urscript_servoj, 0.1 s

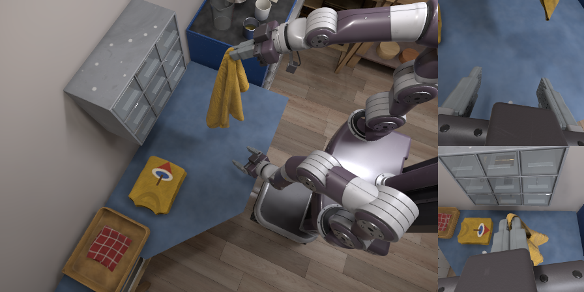R joints -13 7 -12 111 -3 18 3, 546 -81 1408, 81 17 -57, 21 -98 1, 5. L joints -22 10 93 74 0 -50 0, 429 37 941, 73 -30 -61, -38 -92 0, 80. Torso joints 837. Base. Camera 396 359 1957, 14 -30 -94, -91 -42 0
servoj([-0.2272, 0.1280, -0.2043, 1.9298, -0.0539, 0.3211, 0.0486]) # right
rq_move(242) # right
servoj([-0.3911, 0.1692, 1.6303, 1.2940, 0.0008, -0.8689, -0.0022]) # left
rq_move(39) # left
set_torso([0.837])
set_base([0.000, 0.000, 0.0000])

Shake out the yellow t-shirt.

servoj([-0.2375, 0.1314, -0.2062, 1.9232, -0.0318, 0.3245, 0.0245]) # right
rq_move(237) # right
servoj([-0.4250, 0.2983, 1.5883, 1.2639, -0.0019, -1.0301, 0.0008]) # left
set_torso([0.835])
